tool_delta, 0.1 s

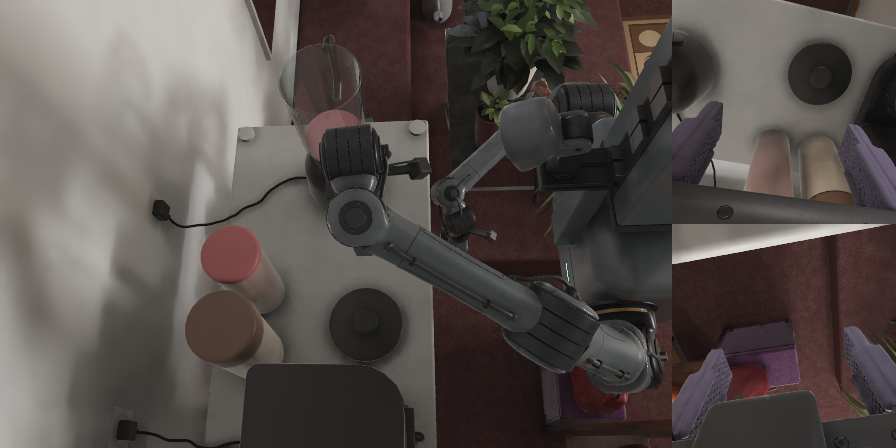R 131 1706 619, 0 100 0, 1 0 100, 94. L -68 882 376, 0 100 0, -1 0 -100, 94. Base. Camera 2688, -12 92 38, 99 13 0

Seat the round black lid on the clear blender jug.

R499501500 L501500500 B464472518
